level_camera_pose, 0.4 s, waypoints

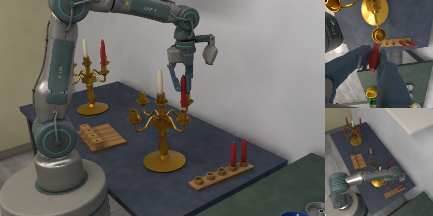R 63 465 1280, 0 100 3, 98 0 18, 19. Base. Camera 841, -2 39 92, 100 5 0
R516616570500600503598500518019 B500500500

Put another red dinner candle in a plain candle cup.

R512620571499600503598501518000
